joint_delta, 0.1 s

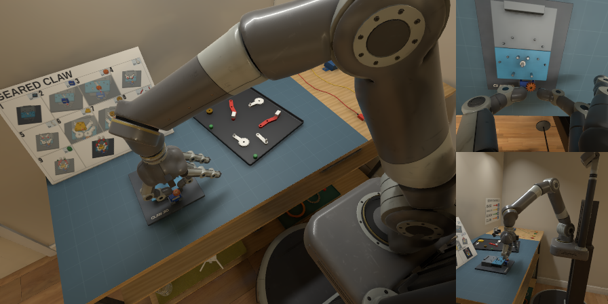R joints -40 27 11 100 -27 66 126, 424 399 864, 1 -6 -100, 3 -100 6, 17, tips 0 -21 158, 30 118 162, 0 19 160, -30 120 161. Torso joints 627. Base. Camera 53 415 1474, 53 -27 -80, -50 -87 -4

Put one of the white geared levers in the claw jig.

R527438515571524405464501t500500500i500506495m500501500r500504496 B500500500
